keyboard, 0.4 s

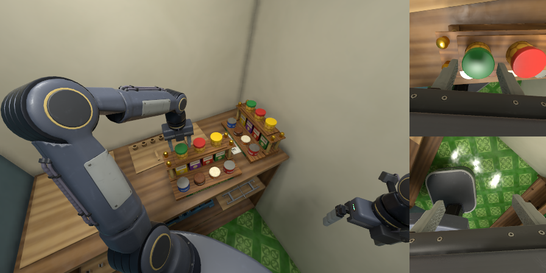R 397 494 120, 0 100 0, 92 0 -39, 110. L -102 528 446, 0 100 0, 96 0 30, 63. Base. Head 23 46. Camera 727, 0 73 69, 100 0 0

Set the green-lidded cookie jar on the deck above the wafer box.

L> a8 r40 s61
